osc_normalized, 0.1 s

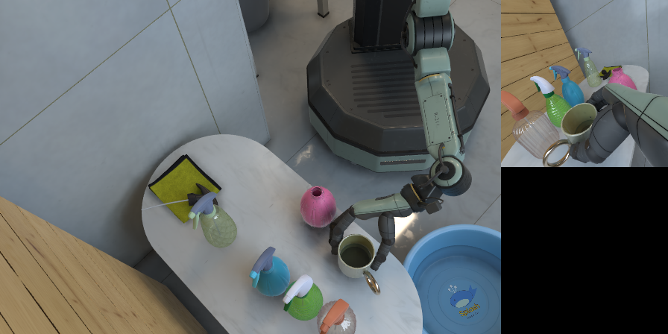R 699 -188 494, 74 -36 -56, -43 -90 1, 70, tips 18 13 148, 27 101 150, 5 102 150, -16 98 145. Camera 1041 -250 1607, -45 -14 -88, -2 99 -15

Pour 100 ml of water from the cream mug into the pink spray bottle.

[-0.001, -0.001, -0.036, 0.000, 0.000, 0.000, 0.05, 0.000, 0.000, 0.000, 0.000, 0.000, 0.000, 0.000, 0.000, 0.000, 0.000, 0.000, 0.000]
